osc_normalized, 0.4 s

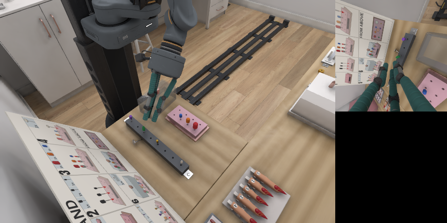R 494 -203 106, 16 -66 -74, -83 31 -46, 18. Base. Camera 805 -410 577, -46 42 -78, 71 70 -4

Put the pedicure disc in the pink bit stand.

[-0.059, -0.221, 0.010, 0.379, 0.087, -0.182, 0.71, 0.000, 0.000, 0.000]
